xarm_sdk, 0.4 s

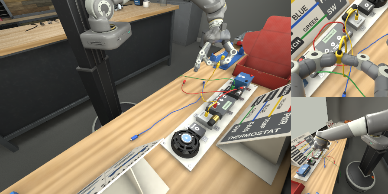R 684 -83 1023, 20 -64 -74, -98 -15 -14, 7, tips 0 -17 157, 30 95 176, 0 13 160, -30 94 176. Base. Camera 544 -733 1356, -25 70 -67, 95 29 -5
arm.set_servo_cartesian([684.4, -83.4, 1023.4, -169.4, -40.8, -88.2])
arm.set_gripper_position(39)
arm.move_thumb(0.0, -17.2, 157.3)
arm.move_index(30.3, 94.9, 175.6)
arm.move_middle(0.0, 13.1, 159.8)
arm.move_ring(-30.3, 94.4, 176.2)
base.move(0.0, 0.0, 0.0)

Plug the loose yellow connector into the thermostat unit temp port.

arm.set_servo_cartesian([703.6, -147.4, 1005.8, -174.1, -55.9, -76.6])
arm.set_gripper_position(0)
arm.move_thumb(0.0, -8.7, 153.1)
arm.move_middle(0.0, -1.1, 152.4)
arm.move_ring(-30.3, 94.3, 176.8)
base.move(0.2, 0.0, 0.0)
